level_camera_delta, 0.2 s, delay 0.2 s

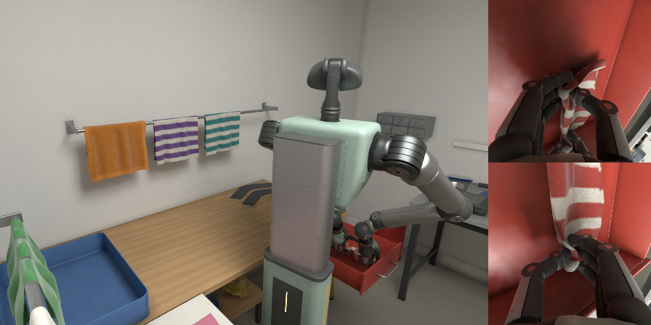R 606 859 1196, 39 86 32, 67 -50 55, 1, tips 0 -6 142, 23 6 145, 0 13 147, -23 5 145. L 508 861 1306, 37 87 31, 67 -49 56, 2, tips 0 7 143, 23 -4 145, 0 -13 148, -23 -7 146. Base. Camera 1550, 0 30 95, 100 -1 0

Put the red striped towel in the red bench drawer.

R483497485500500500521t500484503i500514502m500508499r500515502 L483497484500500500519t500516503i500484502m500494499r500488501 B500500500
